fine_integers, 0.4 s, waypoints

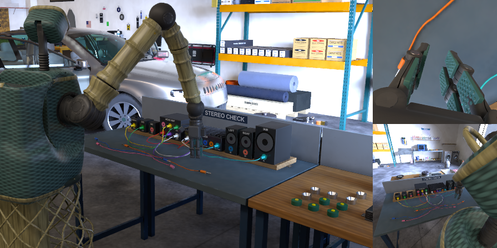R 559 -475 76, 0 -4 -100, 97 24 -1, 30. Camera -1291 -1556 711, 83 51 -22, 53 -85 1
55940,-47479,7572,19266,24485,-454,2955

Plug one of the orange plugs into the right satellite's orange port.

50939,-51105,4632,22431,21576,-667,2900
